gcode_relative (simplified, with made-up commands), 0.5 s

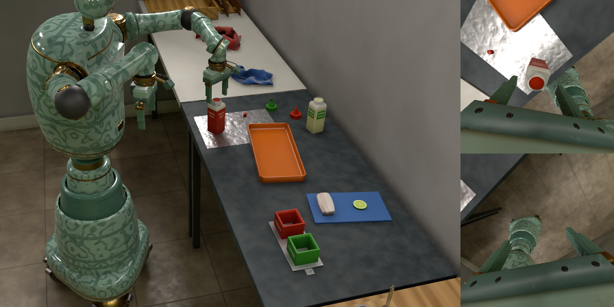R 334 -239 1126, 0 0 -100, 0 -100 0, 110. L 495 158 1002, 0 0 -100, -55 -84 0, 78. Base. Camera 798 -1705 2053, -11 81 -57, 99 15 4

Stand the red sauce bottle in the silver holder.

T2 G91 G1 X-1.0 Y0.7 Z-61.1 A0.1 B-0.4 C0.1 S77.8
